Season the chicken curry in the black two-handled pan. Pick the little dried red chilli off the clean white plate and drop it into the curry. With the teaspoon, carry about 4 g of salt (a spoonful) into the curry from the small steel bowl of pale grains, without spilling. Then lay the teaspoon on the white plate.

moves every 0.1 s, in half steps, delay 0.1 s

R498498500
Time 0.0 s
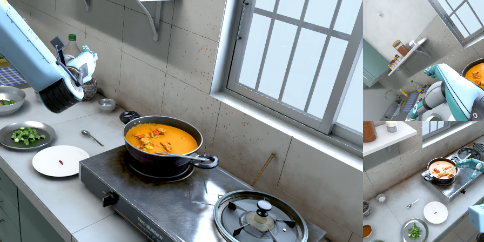C527 R433591504436509576575487565096t515488623i521606624m504606625r487607622l472604602e381525431

Rm500498500
Ri498500500m500481499r500489501l500498501
Ri496500500m500456485r500458494l502476507
Ri495500500m502445462r502437467l506446496
Rm502459456r503449447l507439468
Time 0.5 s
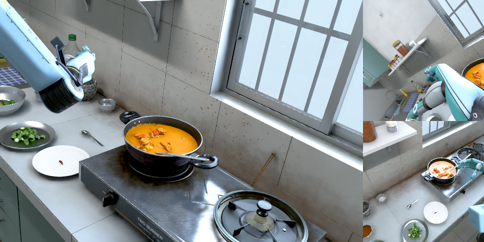C527 R433591504436509576575487565081t515488623i517606624m504561609r488563614l474577609e381525431

Ri498500500m502482469r502477457l505461455
Rl501489465
Rm500499494r500500496l500501484
Ri499500500m500500495r500501495
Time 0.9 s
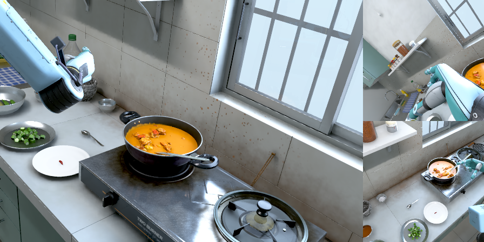C527 R433591504436509576575487565072t515488623i516605624m506543578r490540571l478539563e381525431

R499506508498500498500t500503501i500496501l501500497
R500516518494500497500t500507501i500493501
R500538538489502493500t500510501i500491501r500500499
R500562560483502488500t500511500i500490500
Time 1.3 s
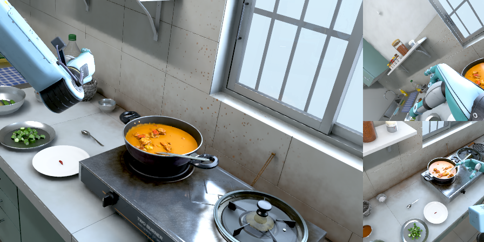C527 R433593506436512576575488565061t515495624i515598625m506544574r490540566l479539560e382526432

R496590578476502483500t500509499i500490496
R493614588470504481500t500509494i500490491
R487632585466504478500t500511488i500490487
R480644576464504478500t501511484i501491486
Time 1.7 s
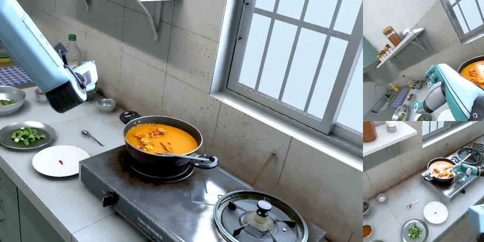C527 R433610519439528574575490566040t516508619i515583616m506544574r490540566l479539560e390527438

R475654564464504478500t501510488i501491491
R470660551464504478500t500509493i501491496
R470664541464504478500t500510498i501490500
R467666531464504476500t501511499i501495500e555542588
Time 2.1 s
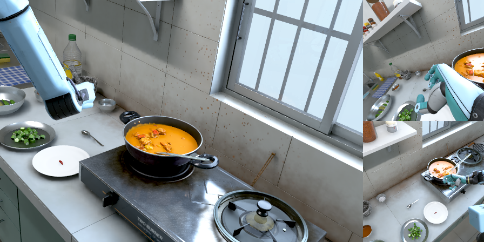C527 R429635528445548568575493566022t516521607i517571608m506544574r490540566l479539560e400532449

R465668523464504476500i500495500
R464668516462504476500t500499500i500497499l500500499
R467668513462504476500t500502498i502490496m500500498r500500498l500501498
R465670510462504476500t500497500i500498500m500500501r500500499l500501500e533576630
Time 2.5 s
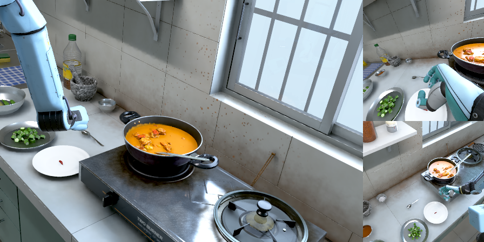C527 R425662531453567558576496565013t517526606i518565607m506543573r490540566l479539559e408541464

R467664507464504478500t501502500m500500501r500500501l500500501e520584637
R467652505468504479500t500503500i500499501m500500501r500500501l500500501
R474624501474504481500t501510497i502491496m500500497r500500498l500500498
R480594500479504486500t500501500i500501500m500501500r500500499l501500500
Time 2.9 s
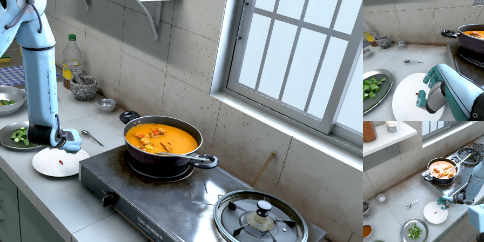C527 R420688532462581545577499564007t517531605i518561606m506543573r490540566l478539559e411554485

R488558499487502491500m500500501r500500501
R492530499m500500502l500500501
Rr500500501
hold
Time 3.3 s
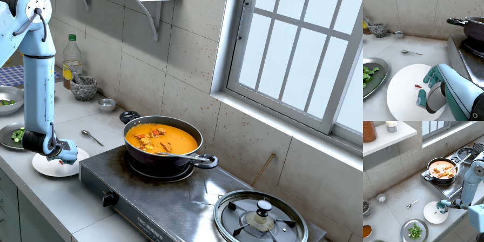C527 R419695532466585541577500564010t517529606i518565607m506543574r490540566l478539560e410559492

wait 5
R498496498
hold
hold
hold
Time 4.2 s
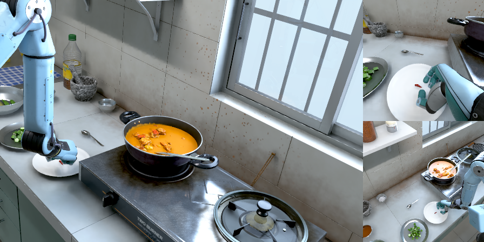C527 R419695531466585541577500564010t517529606i518565607m506543574r490540566l478539560e410559491

R498500500
R499506506500502500500
R501514514
R499526526500504500500
R500538536500506500500
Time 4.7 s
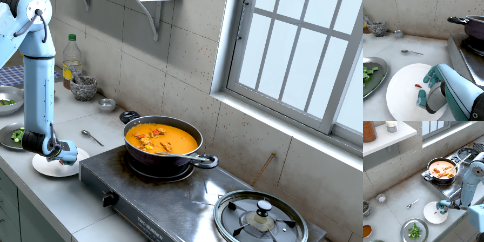C527 R419697533467585541578500563010t517529606i518565607m506543574r490540566l478539560e410561493

R500542536
R499542532500504500500e496542542
R500534520
R497528512
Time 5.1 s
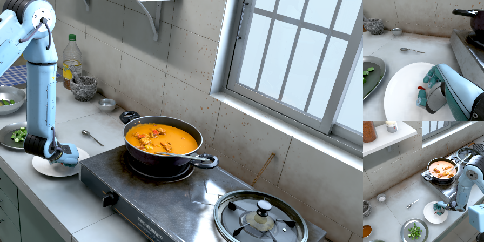C527 R419704539467585542579500561010t517529606i518565607m506543574r490540566l478539560e410567500

R497522506
R496516504
hold
hold
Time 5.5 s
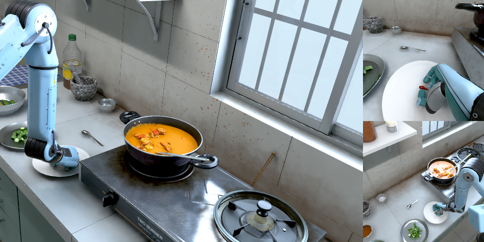C527 R419706539468585542579500561010t518529606i518565607m506543574r490540566l478539560e410570502

hold
R498502500i499500501
R498500500t499499501
hold
Rt499499501
Ri499501501
Rt499499501
hold
Ri499501501
Rt500501501i500499501
Rt500504500i501495500
hold
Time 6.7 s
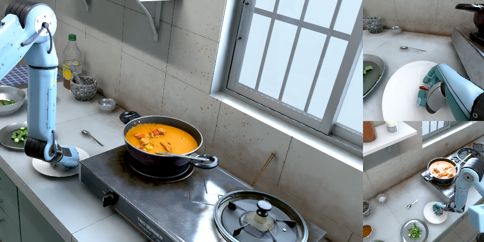C527 R419706540468585542579500561009t518530607i518563608m506543574r490540566l478539560e410570501

Rt500504500i501495500
Ri500495500
Rt499502500i500495500
Rt499502500i500495500
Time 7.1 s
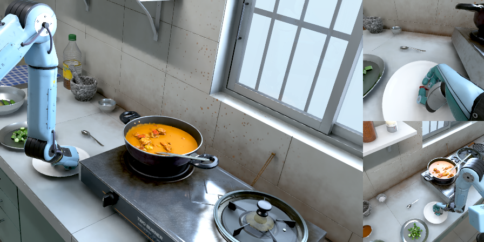C527 R419706540468585542579500561001t518534606i519557608m506543574r490540566l478539560e410570502

Rt499503500i500495500
Rt499503500i500496500
Rt500499500i500499500
Rt500501498i501498498m500500499r500500499
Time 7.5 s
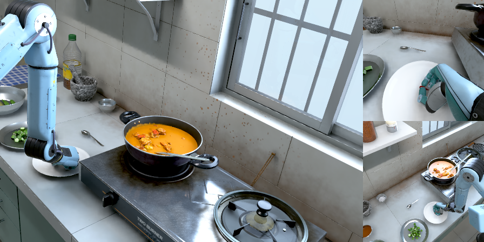C527 R419706540468585542579500561000t518535606i519554608m506543574r490540566l478539560e410570501

Rt500504497i501496497m500500497r500500497l501500497
Rt500505497i501495497
Rm500500497r500500497
Rt500506498i501494497m500500497r500500497l501500498
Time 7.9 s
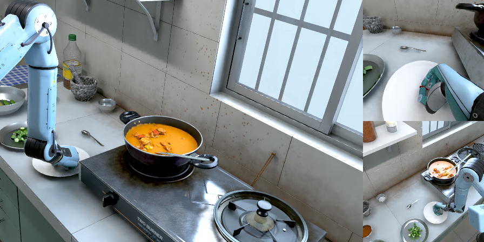C527 R419706540468585542579500561000t518535605i519553607m506543571r490540563l479539557e410570502

Rm500500497l501501498
Rm500500497r500500497l500500498
Rm500500497r500500497l500500498
hold
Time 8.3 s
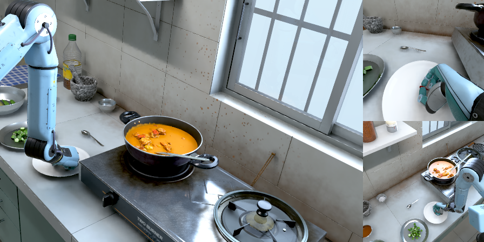C527 R419706540468585542579500561000t518536606i519553608m506543567r490540560l479540554e410570502

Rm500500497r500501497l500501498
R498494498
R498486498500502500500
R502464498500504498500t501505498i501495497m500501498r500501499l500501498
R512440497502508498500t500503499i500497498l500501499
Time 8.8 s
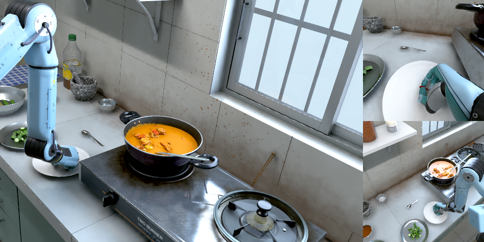C527 R419705540468585542580500560000t518536606i519553608m506544564r490541557l478541552e410568501

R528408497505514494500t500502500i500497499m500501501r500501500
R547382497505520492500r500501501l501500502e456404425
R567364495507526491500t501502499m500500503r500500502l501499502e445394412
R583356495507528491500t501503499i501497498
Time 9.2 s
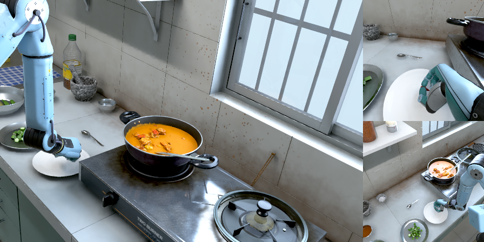C527 R424691539474585546584497554000t518536606i519553608m506545565r490542558l479541552e404554490

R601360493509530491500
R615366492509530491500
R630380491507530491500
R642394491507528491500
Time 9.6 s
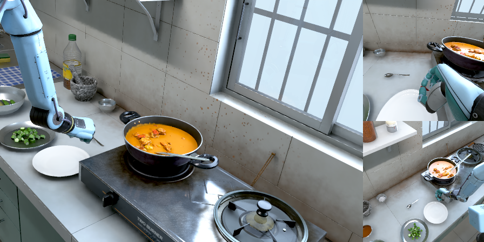C527 R440670539486583553591490540000t518536606i519553608m506544566r490542559l479541553e398542475

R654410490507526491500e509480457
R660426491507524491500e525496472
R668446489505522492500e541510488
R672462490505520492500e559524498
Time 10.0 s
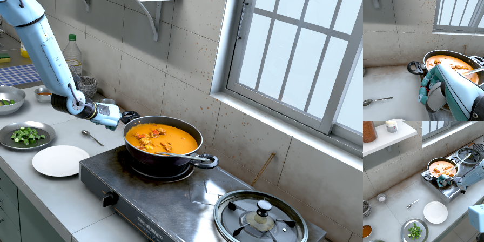C527 R468655538498581558596484525000t518536606i519553608m506544566r490542559l479541553e402540469

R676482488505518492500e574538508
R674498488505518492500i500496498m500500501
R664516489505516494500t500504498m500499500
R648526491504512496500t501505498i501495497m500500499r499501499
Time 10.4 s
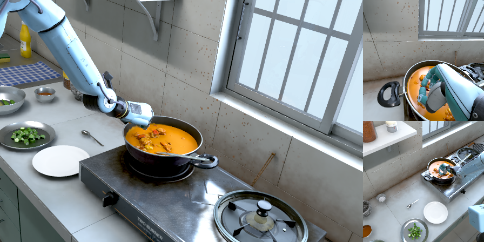C527 R493654537505580559597481516000t518536607i519553608m506544566r490542559l479541553e414546470

R615530494502510496500m500500498r499501498l500501499
R583526495t501506497i501494496m500501498l500501498
R547516497t501507497i501493496m500501498r500501498
Rt501506497i501494496
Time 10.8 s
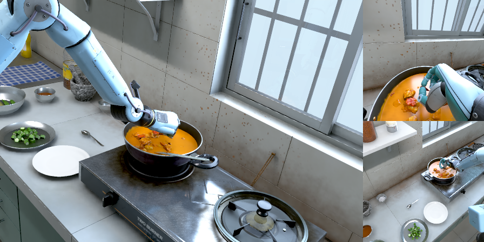C527 R511658536509580560597480511000t518536607i519553608m506545564r490542557l478542552e424554472

Rt501504498i501496497
Rt500503499i500496498m500499501r500500501l500500501
Rm500499502r500499502l500499502
Ri501496498
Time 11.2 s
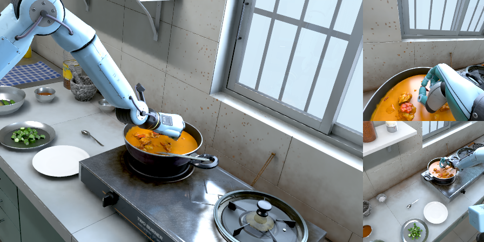C527 R513659536510579560597479511000t518536607i519553609m506545564r490543557l478542552e425555472

Rm500500502
hold
hold
R496496500
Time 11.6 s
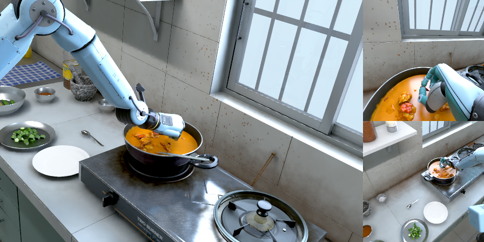C527 R513659536510579560597479511000t518536607i519553609m506544566r490542558l478541553e425555472

hold
hold
Rt500502499i500498499
R498498500t501500500i500499500
Rt500499500i500501500
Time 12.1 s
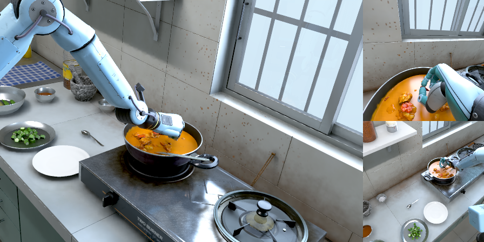C527 R513659536510579560597479511000t518536607i519553609m506544566r490542558l478541553e425554472

hold
Rt500498500i500502500
Rt500498500i500502500
Rt500495501i499507500m500499504r500500502l500500502
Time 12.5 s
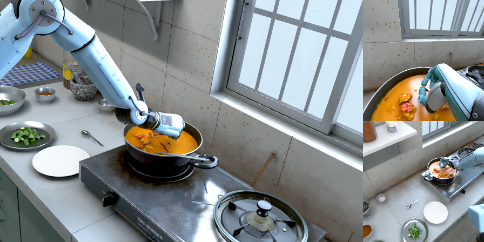C527 R513659536510579560597479511000t518534607i519555609m506544566r490542558l478541553e425555472

Rt499493500i498510499m500499505
Rm500500506
Rt499498499m500500504r500500502l500500502
hold
